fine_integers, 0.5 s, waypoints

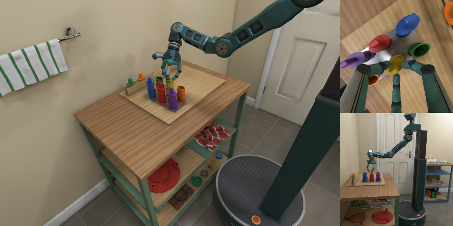R 578 158 128, 9 17 -98, 50 -86 -10, 29, tips 0 -23 153, 19 11 152, -20 11 152. Base. Camera -109 806 679, 56 -52 -65, -71 -70 -6
57839,15758,12847,-28943,-7676,-2028,2916,0,-2336,15253,1940,1120,15181,-1982,1144,15225,0,0,0

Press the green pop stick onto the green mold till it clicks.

58170,15881,16644,-28943,-7676,-2027,3104,0,-2337,15262,2096,1137,15220,-1987,1201,15154,24,0,-1
